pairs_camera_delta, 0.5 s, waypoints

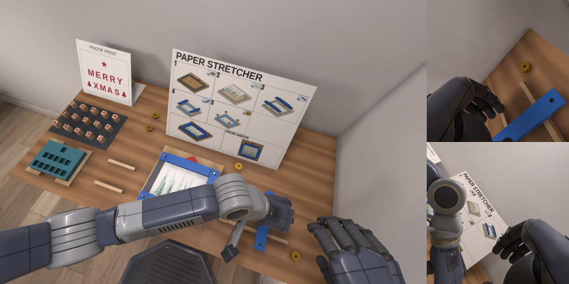R 174 170 334, 5 -3 100, -19 -98 -2, 41, tips 15 19 124, 20 75 125, 4 75 126, -12 74 121, -27 77 109. L 149 205 560, 6 27 96, -95 -29 14, 36, tips 15 -21 124, 21 -73 126, 4 -72 125, -13 -73 121, -27 -75 109. Base. Camera 1470, 4 -47 -88

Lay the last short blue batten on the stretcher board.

R: position x=-1 y=+0 z=-1 rotation rx=-0.1 ry=+0.0 rz=-0.1 grip=+1 thumb thumb_x=+0 thumb_y=-1 thumb_z=+0 index index_x=+0 index_y=-1 index_z=+0 ring ring_x=+0 ring_y=+0 ring_z=+0 little little_x=+0 little_y=+0 little_z=+0 | L: position x=+6 y=+7 z=+8 rotation rx=+0.1 ry=-1.2 rz=+0.2 grip=-1 thumb thumb_x=+0 thumb_y=+0 thumb_z=+0 index index_x=+0 index_y=+0 index_z=+0 middle middle_x=+0 middle_y=+1 middle_z=+0 ring ring_x=+0 ring_y=+0 ring_z=+0 little little_x=+0 little_y=+0 little_z=+0 | base forward=+0 left=+0 turn_left=+0.0
